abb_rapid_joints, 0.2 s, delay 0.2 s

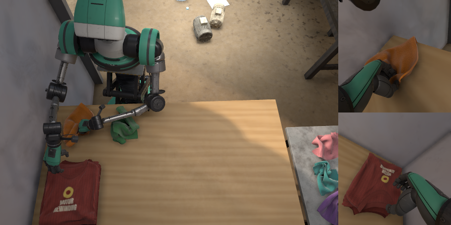R joints 66 13 -30 80 18 -93 31, 662 -129 1001, 2 0 -100, 100 -9 2, 57, tips 15 11 124, 21 83 126, 4 83 125, -13 83 122, -27 86 110. L joints 50 11 -58 90 64 -73 -38, 414 -122 815, 0 -1 -100, 11 99 -1, 9, tips 17 -43 119, 21 -64 124, 4 -70 124, -13 -71 122, -28 -72 109. Torso joints 239. Base. Camera 838 407 2176, -40 -5 -92, -13 99 0
T_ROB_R: MoveAbsJ [65.5,12.7,-30.2,79.6,17.8,-92.9,30.6], vmax, fine, tool0;
T_ROB_R: g_MoveTo 57.3;
T_ROB_R: Set_thumb [14.8,10.7,124.5];
T_ROB_R: Set_index [21.1,83.1,125.5];
T_ROB_R: Set_middle [3.9,82.8,125.4];
T_ROB_R: Set_ring [-12.8,83.4,121.7];
T_ROB_R: Set_little [-27.4,85.7,109.6];
T_ROB_L: MoveAbsJ [50.1,10.7,-58.0,89.6,64.4,-73.3,-38.3], vmax, fine, tool0;
T_ROB_L: g_MoveTo 9.3;
T_ROB_L: Set_thumb [16.6,-42.5,119.0];
T_ROB_L: Set_index [21.1,-63.9,123.5];
T_ROB_L: Set_middle [3.6,-69.8,123.7];
T_ROB_L: Set_ring [-12.6,-70.6,121.6];
T_ROB_L: Set_little [-28.1,-71.7,109.1];
Set_torso [239.0];
Set_base [0.0,0.0,0.0];

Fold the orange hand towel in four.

T_ROB_R: MoveAbsJ [65.6,12.7,-30.2,79.3,17.9,-92.7,30.5], vmax, fine, tool0;
T_ROB_R: g_MoveTo 57.4;
T_ROB_R: Set_thumb [14.8,10.4,124.5];
T_ROB_R: Set_index [21.0,82.5,125.5];
T_ROB_R: Set_middle [4.0,82.7,125.4];
T_ROB_R: Set_little [-27.4,84.8,109.6];
T_ROB_L: MoveAbsJ [50.1,10.6,-58.2,88.7,64.4,-73.4,-38.5], vmax, fine, tool0;
T_ROB_L: g_MoveTo 36.1;
T_ROB_L: Set_thumb [15.3,-20.6,124.0];
T_ROB_L: Set_index [21.0,-71.8,124.8];
T_ROB_L: Set_middle [3.6,-73.1,125.1];
T_ROB_L: Set_ring [-12.6,-73.3,121.7];
T_ROB_L: Set_little [-27.9,-74.2,109.1];
Set_base [0.2,0.0,0.0];
